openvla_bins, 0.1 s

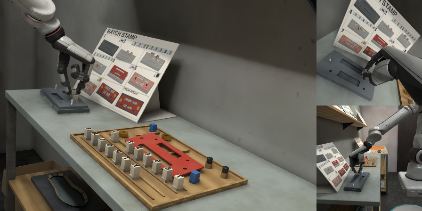R -292 -57 1261, -12 95 27, 86 -4 51, 0, tips 30 49 177, 30 83 178, 7 58 91, -14 54 83, -30 53 78. Base. Camera 388, 12 -95 -27

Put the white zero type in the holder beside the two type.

129 130 128 127 124 128 0 128 128 128 128 128 128 128 128 128 128 128 128 128 128 128 128 128 128
